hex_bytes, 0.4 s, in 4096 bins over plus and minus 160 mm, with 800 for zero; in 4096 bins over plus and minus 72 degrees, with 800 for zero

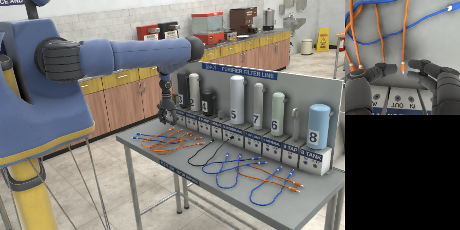R -85 734 1752, -1 100 2, -70 -3 71, 22, tips 0 -23 159, 15 21 160, -15 22 160. Camera 788, -3 36 93, 100 8 0

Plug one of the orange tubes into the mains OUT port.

7F180D87B8087FA7CDDB4800800800800800800800800800
